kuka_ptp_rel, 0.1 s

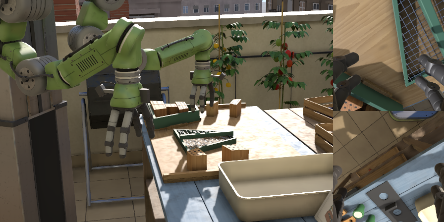R joints 6 -46 96 68 108 162 12, 397 -230 229, 0 0 -100, 0 100 0, 126, tips 18 -74 147, 18 74 147, -18 74 147, -18 -74 147. L joints 54 -27 78 51 47 -130 82, 302 509 121, -1 -1 -100, 0 -100 1, 83, tips 18 50 147, 18 -50 147, -18 -50 147, -18 50 147. Torso joints 783. Base. Camera 950 -1197 613, -41 87 -27, 91 42 -3

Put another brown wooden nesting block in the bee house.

R: PTP_REL {A1 0.01, A2 -0.06, A3 -0.04, A4 -0.04, A5 0.49, A6 -0.53, A7 0.49}
L: PTP_REL {A1 -3.45, A2 0.55, A3 -1.52, A4 1.36, A5 0.22, A6 -0.50, A7 -5.19}
L: GRIP(83.8)
SET_torso({t1 0.9})
